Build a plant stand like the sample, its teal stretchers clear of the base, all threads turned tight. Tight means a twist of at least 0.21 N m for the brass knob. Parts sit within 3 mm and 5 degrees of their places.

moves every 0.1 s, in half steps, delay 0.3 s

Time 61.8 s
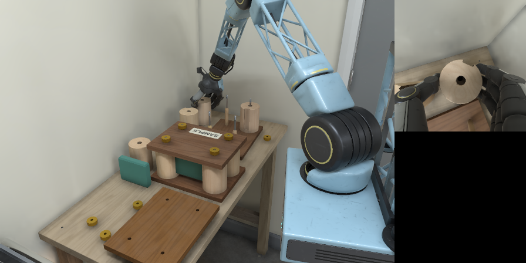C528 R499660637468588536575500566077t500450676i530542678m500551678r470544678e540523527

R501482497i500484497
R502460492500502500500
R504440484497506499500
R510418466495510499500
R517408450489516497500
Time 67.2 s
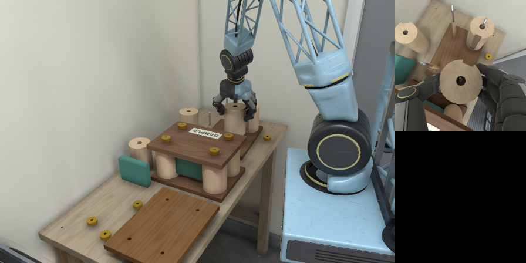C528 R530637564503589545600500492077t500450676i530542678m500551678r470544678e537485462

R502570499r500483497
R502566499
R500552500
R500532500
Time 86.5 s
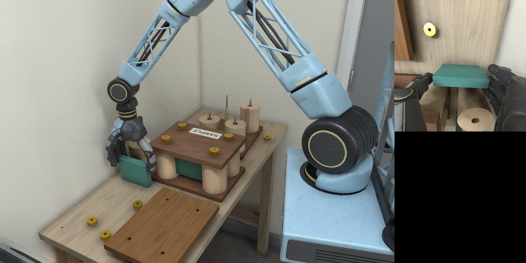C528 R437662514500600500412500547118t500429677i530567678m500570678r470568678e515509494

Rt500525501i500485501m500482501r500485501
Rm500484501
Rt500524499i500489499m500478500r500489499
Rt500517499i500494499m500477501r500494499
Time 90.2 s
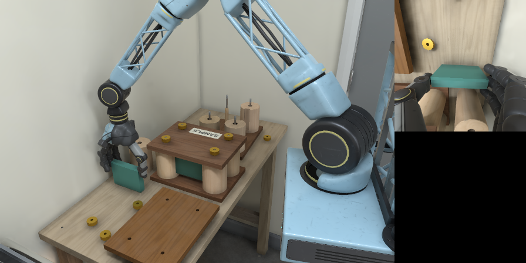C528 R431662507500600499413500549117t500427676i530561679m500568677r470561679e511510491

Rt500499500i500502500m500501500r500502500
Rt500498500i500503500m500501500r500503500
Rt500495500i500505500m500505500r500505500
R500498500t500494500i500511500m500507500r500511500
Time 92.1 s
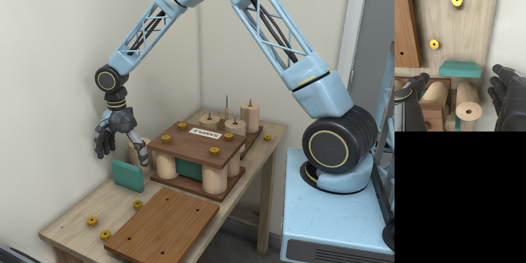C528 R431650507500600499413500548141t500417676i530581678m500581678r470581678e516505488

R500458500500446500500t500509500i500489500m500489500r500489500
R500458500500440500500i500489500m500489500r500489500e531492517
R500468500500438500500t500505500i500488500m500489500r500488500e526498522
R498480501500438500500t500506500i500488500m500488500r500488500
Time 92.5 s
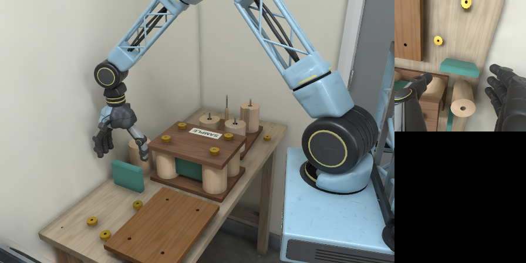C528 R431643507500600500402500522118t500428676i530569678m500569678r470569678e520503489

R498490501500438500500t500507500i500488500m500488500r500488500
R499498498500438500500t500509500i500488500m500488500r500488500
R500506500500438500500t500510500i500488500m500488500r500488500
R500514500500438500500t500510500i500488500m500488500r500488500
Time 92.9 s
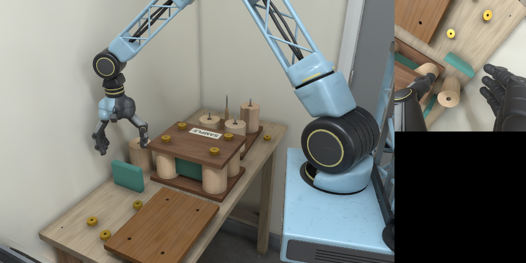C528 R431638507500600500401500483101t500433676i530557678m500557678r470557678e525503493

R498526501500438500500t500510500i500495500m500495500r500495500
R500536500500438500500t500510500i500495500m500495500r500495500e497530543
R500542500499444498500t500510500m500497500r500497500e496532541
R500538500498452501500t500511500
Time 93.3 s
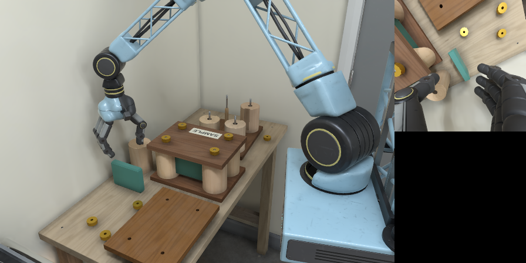C528 R431640507499600501419500442078t500442676i530543678m500544678r470544678e525506499

R499528498498464501500t500503500i500498500r500498500
R502518499500478500500t500511498i500493499m500493499r500493499
R500508500500490500500t500502500i500499500m500499500r500499500
Rt500502500
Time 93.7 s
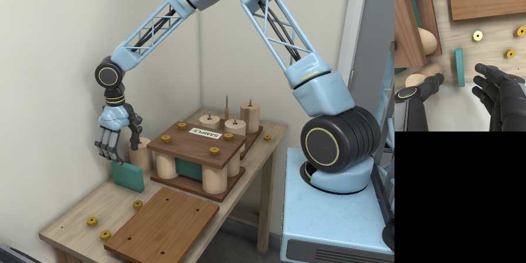C528 R431648507500600500446500416064t500453676i530540678m500541678r470540678e524511506

Rt500500501
hold
Rt500502500i500499500m500499500r500499500
R500504500t500505500i500495500m500495500r500495500
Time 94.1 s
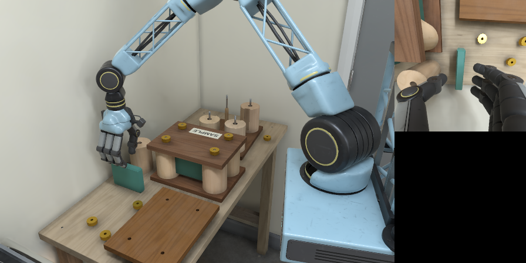C528 R431649507500600500452500412058t500457676i530539678m500539678r470539678e524512507

R503508501t500505500
R503518501t500505500m500495500
R503524501500502500500t500505500i500495500m500495500r500495500
R502532499t500505500m500495500
R503534501t500505500i500496500m500496500r500496500
R502532499t500505500i500496500m500496500r500496500
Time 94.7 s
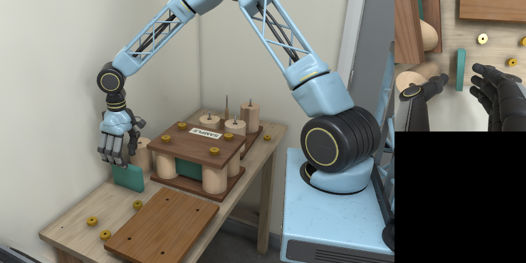C528 R431652507500600500452500412049t500462676i530534678m500534678r470534678e523514508

R500528500t500505500i500496500m500496500r500496500
R500520500t500505500i500496500m500496500r500496500
R501512502t500505500i500496500m500496500r500496500
Rt500505500i500496500m500496500r500496500
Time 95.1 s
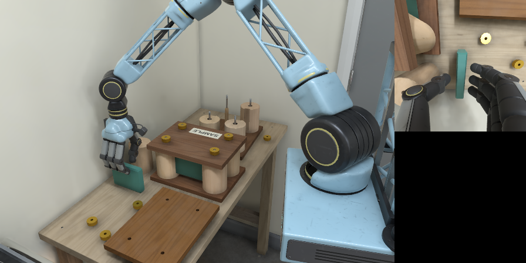C528 R431659507500600500451500413038t500467676i530529678m500529678r470529678e520516509

Rt500505500i500496500m500496500r500496500
Rt500505500i500496500m500496500r500496500
Rt500505500i500496500m500496500r500496500
Rt500505500i500496500m500496500r500496500
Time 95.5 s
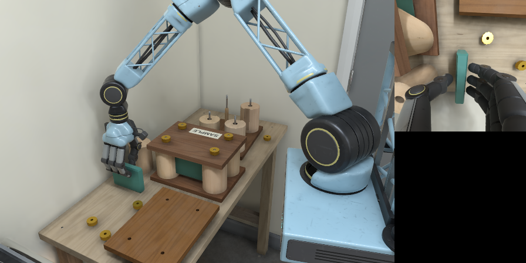C528 R431661507500600500451500413028t500473676i530525678m500524678r470525678e520517509

Rt500505500i500496500m500496500r500496500
Rt500501500i500496500m500501500r500496500
Rt500506498i500498499m500498499r500498499
Rt500516493i500493497m500492497r500493497
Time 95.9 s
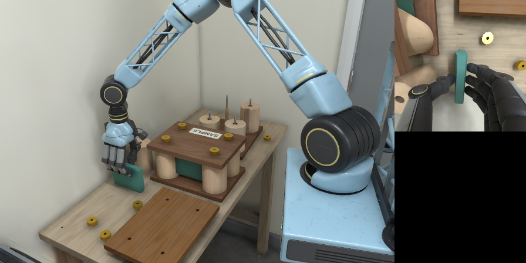C528 R431661507500600500451500413019t500477677i530520678m500520678r470520678e520517509

Rt500526488i500488495m500487495r500488495
Rt500527487i500487495m500486495r500487495
Ri500486495r500486495
Rm500486495
hold
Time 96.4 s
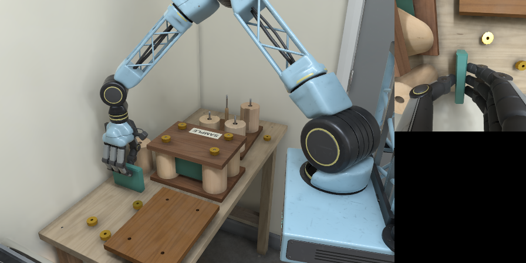C528 R431661508500600500451500413016t500480675i530520678m500520677r470520678e520517509

hold
R500490500
R500480500
R503460501
R505442504500502500500
R512422509500506500500e540462486
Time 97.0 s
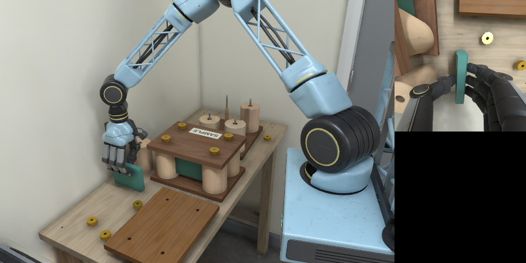C528 R431659507500600500451500413016t500480675i530520678m500520677r470520678e520516508

R520408514500508500500e550454482
R530398520500512500500e559450477
R534394522500512500500
R536394525500514500500
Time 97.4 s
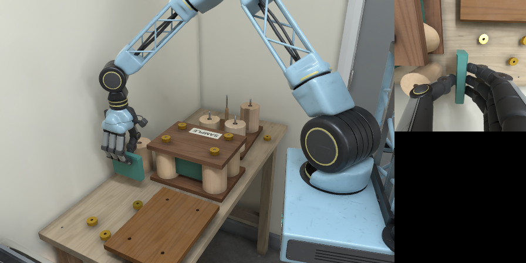C528 R434645509499600500448500414016t500480675i530520678m500520677r470520678e528509505

R537398527499516498500
R544410532499518498500
R555428539499522498500
R570452549499528498500
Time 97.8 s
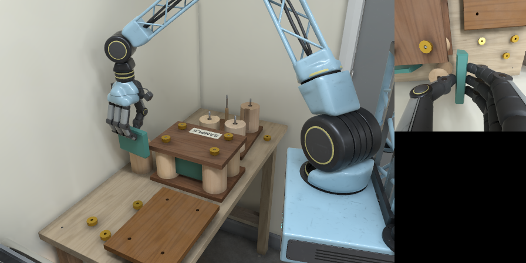C528 R441623514499600500440500420016t500480675i530520678m500520677r470520678e541498499

R582474557499532498500
R588490564500534500500e553478483
R592496567500536500500e550482487
R594500566501538497500e545484485
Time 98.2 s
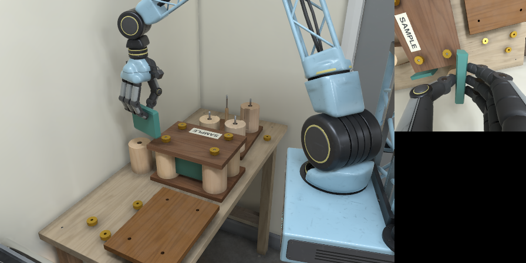C528 R454613524499600500427500432016t500480675i530520678m500520677r470520678e552491492

R594500566501538497500
R594500566499536498500
R595498567500536500500
R595498567502538499500t500524489
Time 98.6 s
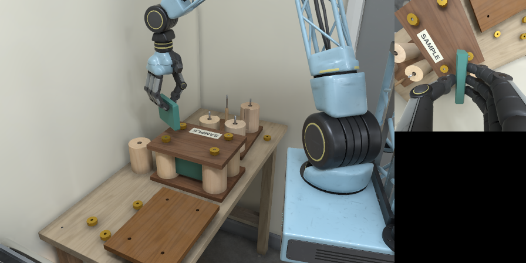C528 R473613538500600500411500454016t500480675i530520678m500520677r470520678e562487489

R594498566502538499500
R593498564500536500500
R594500566499536498500
R594498566501536497500
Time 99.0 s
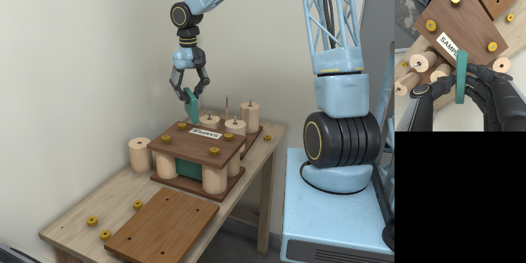C528 R492612551499600500402500479016t500480675i530520678m500520677r470520678e569485487

R594498566502536499500e528502509
R594500566502536499500
R597504566502538499500
R591510565501538497500
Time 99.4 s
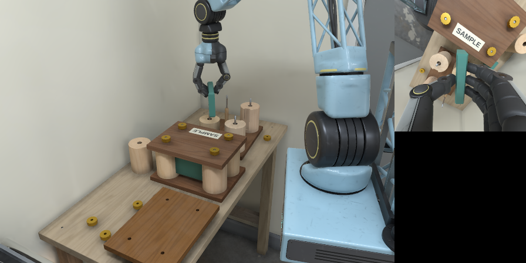C528 R514612567500600500400500507016t500480675i530520678m500520677r470520678e574485488

R589516561502536499500
R578528554500530500500
R563534544500524500500
R539540528501516497500
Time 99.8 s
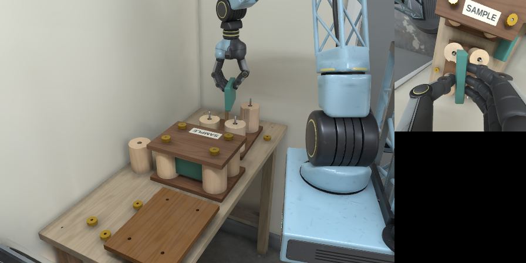C528 R533615580500600501406500533016t500480675i530520678m500520677r470520678e579487492

R522538515502510499500
R507530505
R503518501
R500508500
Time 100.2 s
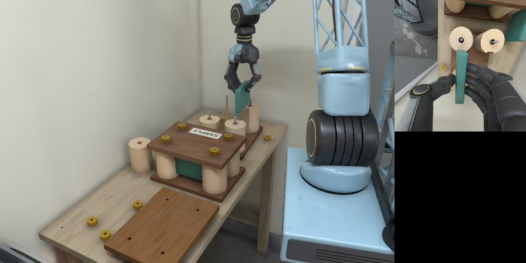C528 R540622586500600500409500542016t500480675i530520678m500520677r470520678e581490498

hold
hold
hold
R500502500
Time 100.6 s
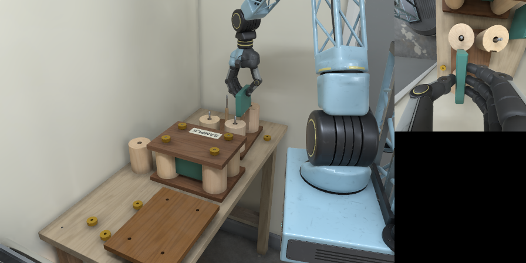C528 R541625586500600501410500543016t500480675i530520678m500520677r470520678e581491499

R502506499502498503500
R503510501503498505500
R504514500503498505500
R502520499
R499524498499500503500e511508515
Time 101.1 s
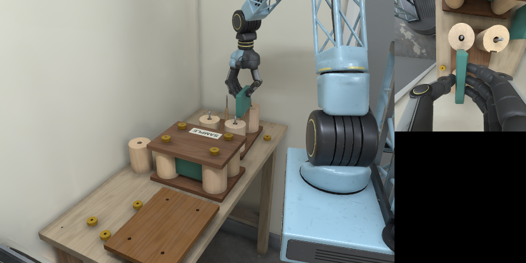C528 R541627586498600502409497542016t500480675i530520678m500520677r470520678e582491499

R500518500
R502512499
R499506498
hold
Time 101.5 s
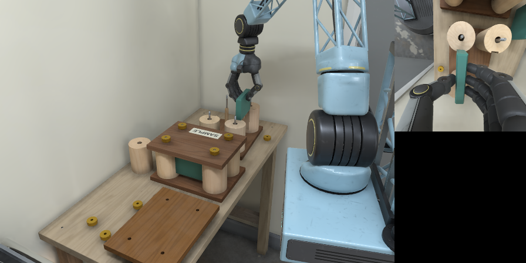C528 R541631586496600502409496542016t500480675i530520678m500520677r470520678e583492502

hold
R500498500i500485494r500485494
hold
R500506500
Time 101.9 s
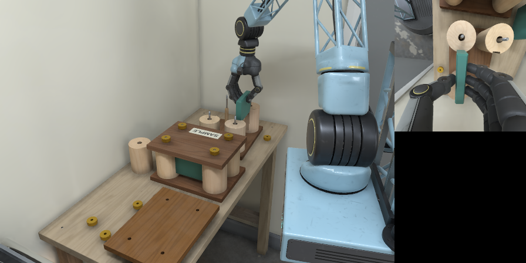C528 R541632586496600502409496542016t500480675i530520678m500520677r470520678e583492502

R500516500
R500532500
R500546500
R502554499
R502556499
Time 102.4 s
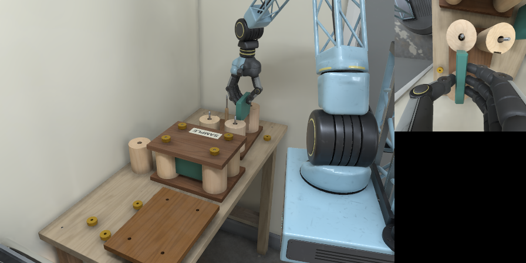C528 R541636586496600502409496542016t500480675i530520677m500520677r470520677e583494504

R501554497
R499548498
R499538498
R500526500
